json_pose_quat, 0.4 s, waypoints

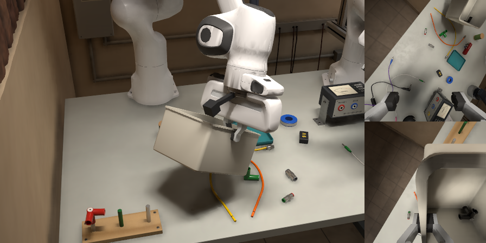R 614 -142 209, 32 -19 -93, -72 -68 -11, 3. L 520 221 300, 5 -43 -90, -64 -70 30, 80. Camera 1402 -259 759, -84 0 -55, 1 100 -1
{"right": {"position": [0.614, -0.142, 0.209], "rotation": [0.021, 0.899, -0.397, 0.186], "gripper": 0.003}, "left": {"position": [0.520, 0.221, 0.300], "rotation": [0.201, 0.918, -0.329, 0.097], "gripper": 0.080}}

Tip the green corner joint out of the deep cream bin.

{"right": {"position": [0.609, -0.151, 0.192], "rotation": [0.010, 0.942, -0.327, 0.069], "gripper": 0.000}, "left": {"position": [0.520, 0.220, 0.300], "rotation": [0.200, 0.916, -0.333, 0.097]}}
